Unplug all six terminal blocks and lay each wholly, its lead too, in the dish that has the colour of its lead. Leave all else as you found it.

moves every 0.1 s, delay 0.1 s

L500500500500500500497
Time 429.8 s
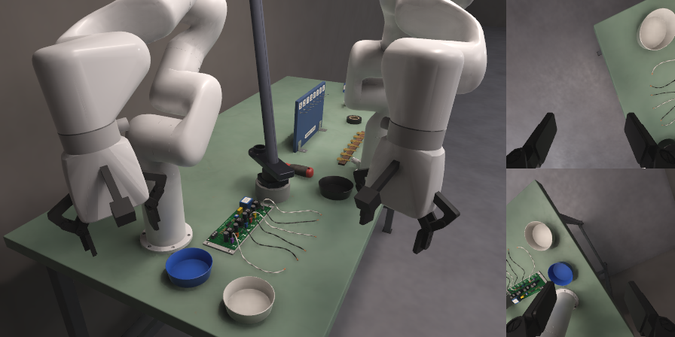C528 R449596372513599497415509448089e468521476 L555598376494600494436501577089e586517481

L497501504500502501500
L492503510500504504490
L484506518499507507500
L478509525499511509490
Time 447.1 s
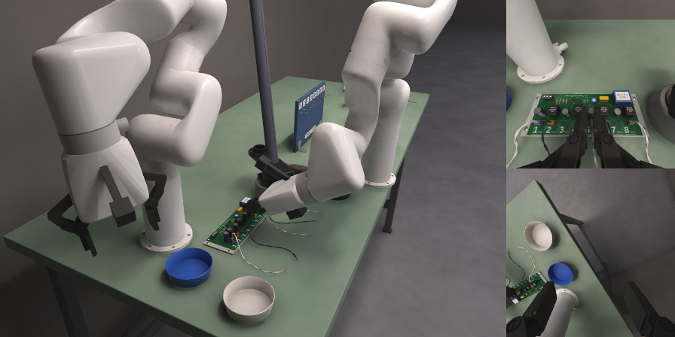C528 R449596372513599497415509448089e468521476 L499633453426555539546500589007e582518480

L497448482500494500500
L497447481500493500500
L497448476500493501500
L496451470500493501500
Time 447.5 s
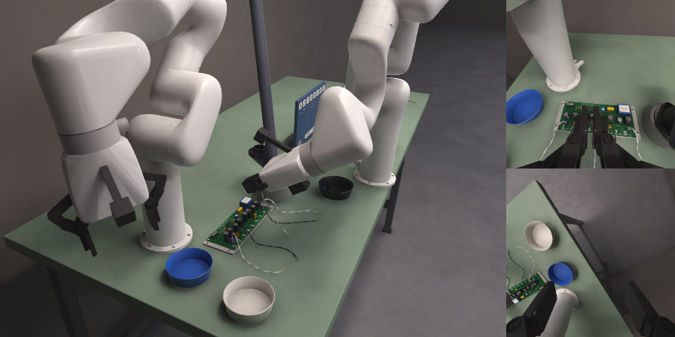C528 R449596372513599497415509448089e468521476 L498613446423555532538500592007e585512495

L495459461501491500500
L493467454501489500500
L494480447500488500500
L493490444500489501500
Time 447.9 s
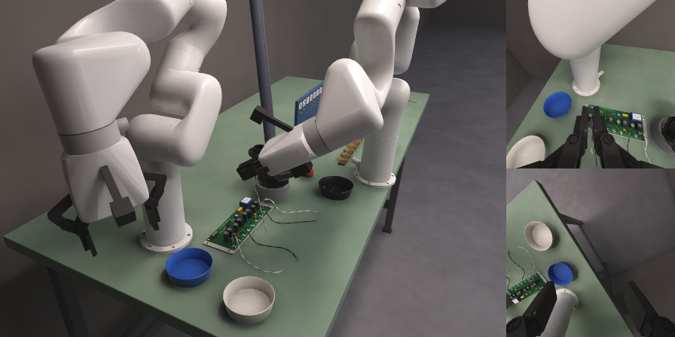C528 R449596372513599497415509448089e468521476 L496597429419555522526499597007e587511499

L492496442500489500500
L492499442499489500500
L493500445499490500500
L494501449499490500500
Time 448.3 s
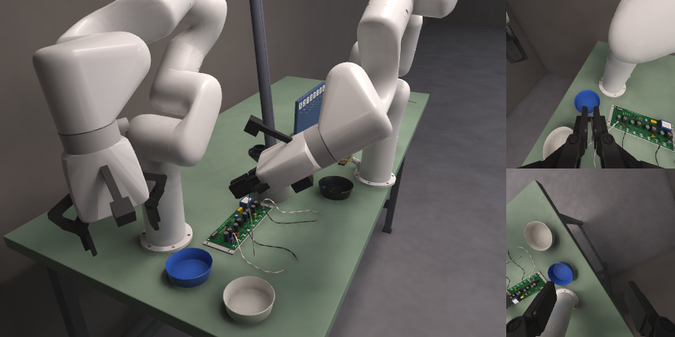C528 R449596372512599497415509448089e468521476 L492596407417555510512500599007e585514487

L495500457499491500500
L494500466499493500500
L495500475500495500500
L497501483500497500500
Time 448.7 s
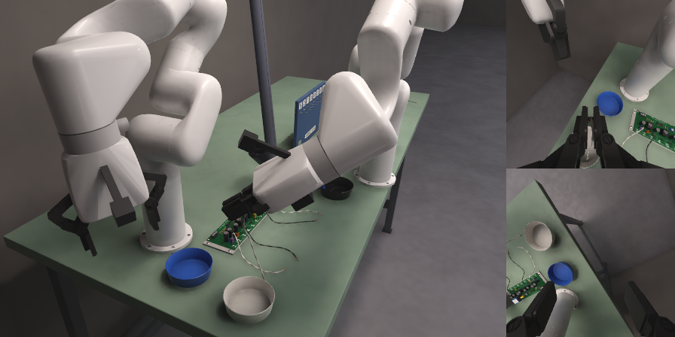C528 R449596372512599497415509448089e468521476 L490596390416555501501500600007e583520477

L499500491
hold
L500500499500499500500
hold
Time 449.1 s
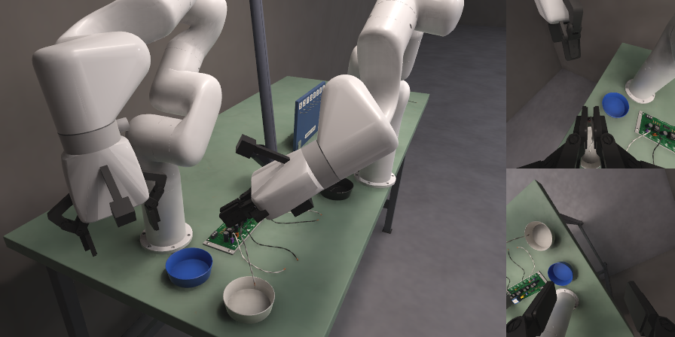C528 R449596372513599497415509448089e468521476 L490596387416555499499500600007e583521474

hold
hold
hold
hold
